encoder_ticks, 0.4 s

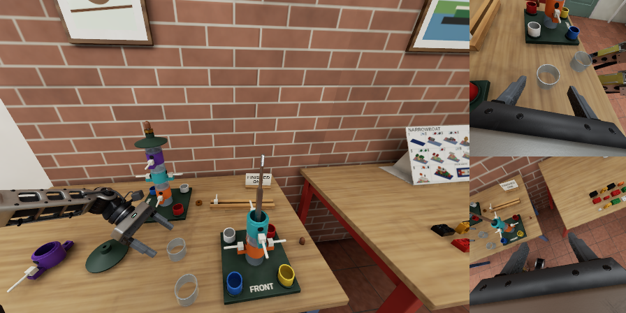R joints 143 74 -88 120 -66 97 33, 342 -267 437, 54 20 -82, 35 -94 0, 79. L joints 49 92 -82 93 -28 60 -110, 337 378 59, 18 -77 -61, -97 -23 0, 83. Torso joints 314. Base. Camera 124 36 499, 83 36 -43, 40 -92 0
3677,2887,1052,3411,1295,3153,2424,79,2606,3097,1114,3104,1726,2734,791,83,314,0,0,2048

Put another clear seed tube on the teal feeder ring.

3677,2886,1052,3411,1295,3153,2424,79,2593,3065,1108,3119,1717,2684,799,83,314,0,0,2048
